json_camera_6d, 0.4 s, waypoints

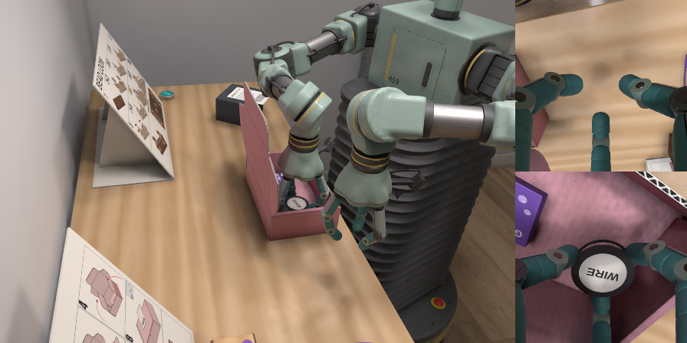R 84 71 1004, -4 82 57, 24 56 -79, 47, tips 0 -30 146, 29 16 146, -27 16 146. L 171 111 819, -5 82 57, 53 50 -68, 38, tips 0 27 147, 24 -14 147, -23 -14 147. Base. Camera 675, 4 -82 -57
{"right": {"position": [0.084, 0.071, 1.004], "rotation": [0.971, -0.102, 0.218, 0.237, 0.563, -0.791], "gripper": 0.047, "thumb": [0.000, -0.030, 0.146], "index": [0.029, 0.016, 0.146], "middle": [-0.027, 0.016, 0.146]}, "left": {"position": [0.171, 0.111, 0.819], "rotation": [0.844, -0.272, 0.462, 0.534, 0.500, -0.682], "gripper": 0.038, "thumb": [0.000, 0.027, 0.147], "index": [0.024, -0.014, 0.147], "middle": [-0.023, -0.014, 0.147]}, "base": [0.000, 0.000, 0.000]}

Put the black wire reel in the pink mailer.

{"right": {"position": [0.083, 0.093, 1.020], "rotation": [0.970, -0.101, 0.219, 0.238, 0.562, -0.792], "gripper": 0.032, "thumb": [0.000, -0.024, 0.144], "index": [0.019, 0.010, 0.143], "middle": [-0.018, 0.011, 0.143]}, "left": {"position": [0.171, 0.111, 0.819], "rotation": [0.844, -0.272, 0.462, 0.534, 0.500, -0.681], "gripper": 0.038, "thumb": [0.000, 0.027, 0.147], "index": [0.024, -0.014, 0.147], "middle": [-0.023, -0.014, 0.147]}, "base": [0.000, 0.000, 0.000]}
